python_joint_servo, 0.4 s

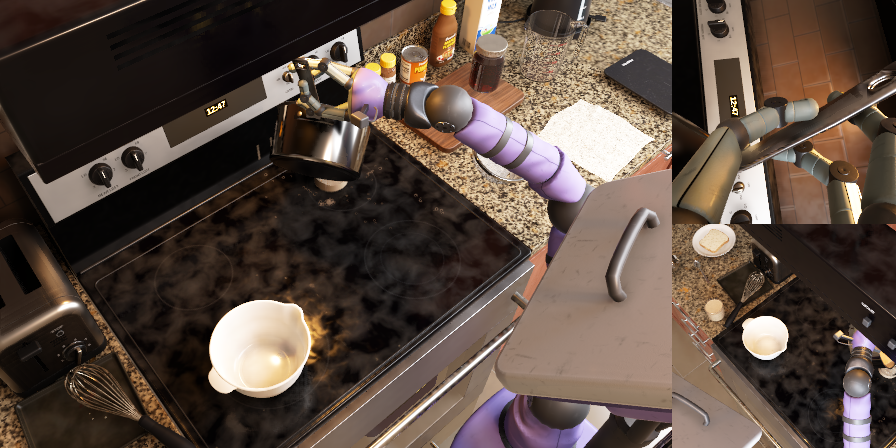R joints -130 -44 -59 71 -69 39 29, 640 151 1285, 82 57 -3, 14 -14 98, 10, tips 20 17 130, 18 43 147, -18 -7 132, -18 -39 146. Torso joints 257. Camera -54 638 1975, 49 -39 -78, -64 -77 -1
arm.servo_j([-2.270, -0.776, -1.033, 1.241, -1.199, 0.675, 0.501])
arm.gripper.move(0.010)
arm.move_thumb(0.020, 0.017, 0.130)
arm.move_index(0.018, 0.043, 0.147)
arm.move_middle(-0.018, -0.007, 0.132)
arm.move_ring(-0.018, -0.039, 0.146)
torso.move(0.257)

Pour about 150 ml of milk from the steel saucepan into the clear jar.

arm.servo_j([-2.275, -0.776, -1.031, 1.219, -1.188, 0.686, 0.496])
arm.gripper.move(0.000)
arm.move_thumb(0.017, 0.028, 0.119)
arm.move_index(0.018, 0.026, 0.145)
arm.move_middle(-0.018, -0.015, 0.126)
arm.move_ring(-0.018, -0.022, 0.144)
